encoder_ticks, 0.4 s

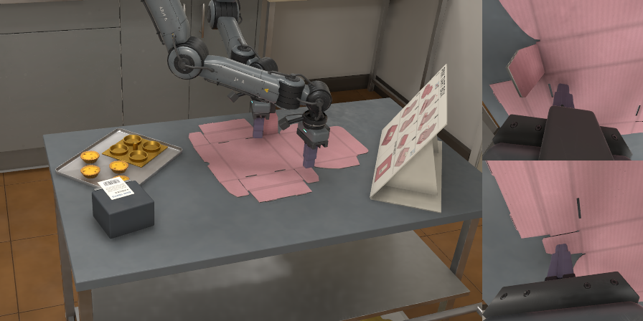R joints 18 -5 -19 65 -12 -83 -21, 501 -77 42, 0 0 -100, -79 62 0, 0. L joints -6 2 -48 92 37 -85 43, 293 13 31, 0 0 -100, 54 -84 0, 0. Torso joints 592. Base. Camera 1051 -1632 1006, -38 77 -51, 88 47 6
2251,1992,1837,2787,1916,1103,1809,0,1984,2073,1506,3093,2473,1077,2538,0,592,0,0,2048

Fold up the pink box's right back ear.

2323,2001,1892,2697,1895,1127,1772,0,1989,2084,1501,3100,2384,1063,2438,0,593,0,0,2048
